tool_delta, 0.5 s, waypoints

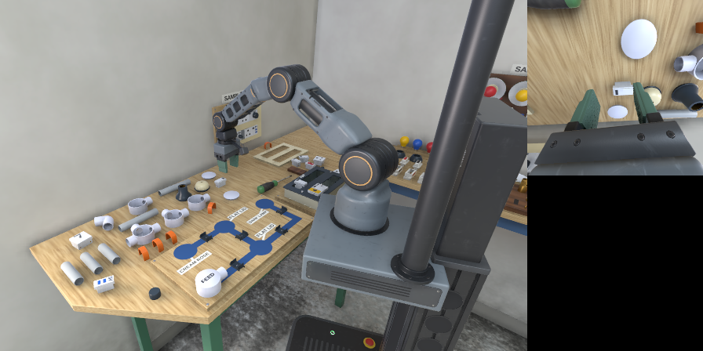R -137 529 1093, 1 100 0, -58 1 -82, 54. Base. Camera 626, 0 46 89, 100 0 0

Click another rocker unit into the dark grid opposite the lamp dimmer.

R467511535500498513500 B500500500
